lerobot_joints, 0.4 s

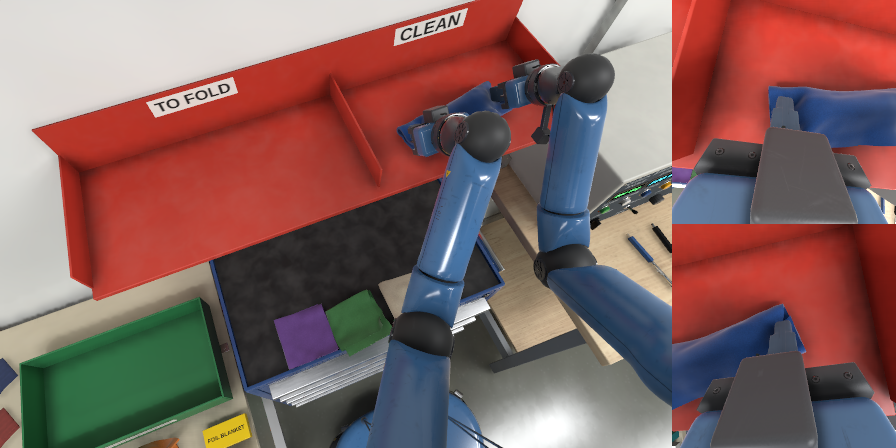R joints 16 40 102 11 -102 -10, 691 -353 354, 66 0 -75, -1 -100 0, 0. L joints -40 50 80 -26 -94 29, 664 -151 357, 69 0 -73, -1 -100 0, 0. Torso joints 844. Base. Camera 244 177 991, 42 -15 -90, -38 -93 -2
{"right_j1.pos": 16.4, "right_j2.pos": 39.9, "right_j3.pos": 101.9, "right_j4.pos": 10.6, "right_j5.pos": -101.6, "right_j6.pos": -10.0, "right_grip.pos": 0, "left_j1.pos": -40.2, "left_j2.pos": 49.7, "left_j3.pos": 80.4, "left_j4.pos": -26.2, "left_j5.pos": -93.7, "left_j6.pos": 29.3, "left_grip.pos": 0, "t1.pos": 844.5, "forward.pos": 0.0, "left.pos": 0.0, "turn_left.pos": 0.0}

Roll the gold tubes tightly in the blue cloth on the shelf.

{"right_j1.pos": 16.0, "right_j2.pos": 41.0, "right_j3.pos": 98.5, "right_j4.pos": 10.3, "right_j5.pos": -99.8, "right_j6.pos": -10.2, "right_grip.pos": 0, "left_j1.pos": -39.3, "left_j2.pos": 51.4, "left_j3.pos": 76.5, "left_j4.pos": -25.6, "left_j5.pos": -91.5, "left_j6.pos": 29.6, "left_grip.pos": 0, "t1.pos": 844.0, "forward.pos": 0.2, "left.pos": 0.0, "turn_left.pos": 0.0}
